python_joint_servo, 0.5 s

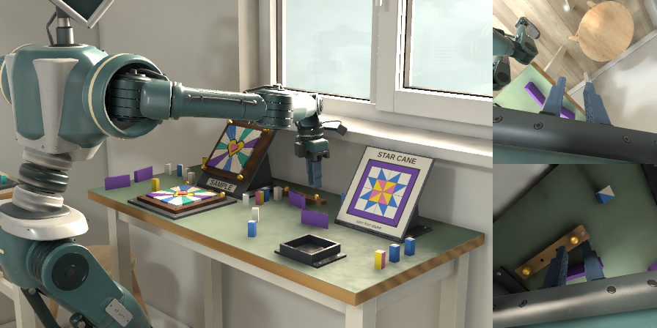R joints 82 36 -90 68 -99 80 -126, 590 -266 62, 8 -4 -100, -38 -93 1, 23. L joints 87 99 -84 130 -87 92 -21, 290 398 155, 0 -1 -100, 80 60 -1, 28. Torso joints 353. Base. Camera -763 -1481 572, 65 72 -25, 74 -68 -2
right.servo_j([1.426, 0.633, -1.579, 1.180, -1.726, 1.390, -2.191])
right.gripper.move(0.023)
left.servo_j([1.523, 1.721, -1.470, 2.267, -1.524, 1.604, -0.375])
left.gripper.move(0.028)
torso.move(0.353)
base.move(0.000, 0.000, 0.000)

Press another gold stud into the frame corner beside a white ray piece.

right.servo_j([1.412, 0.614, -1.583, 1.143, -1.733, 1.372, -2.196])
